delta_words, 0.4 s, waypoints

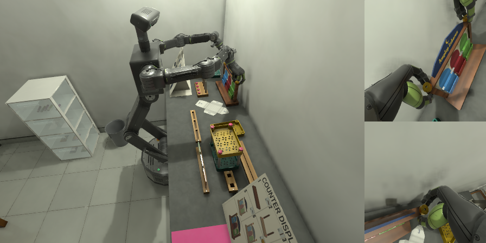R 331 720 1125, -1 100 -1, 79 0 -62, 33, tips 15 23 124, 24 71 125, 6 71 125, -10 40 63, -22 40 57. L 295 720 1422, 0 100 0, -92 0 40, 33, tips 15 -23 124, 24 -71 125, 6 -71 125, -10 -39 64, -21 -39 58. Base. Camera 925, -6 69 72, 100 8 0

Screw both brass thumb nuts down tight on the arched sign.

R left 2 near 3 tipaway 1 ccw 42 tipleft 1 close 1t500500500i500500500m500500500r500500503l501500502 L up 2 near 4 ccw 43 open 1t500500500i500500500m500500500r500499502l500500501 B500500500
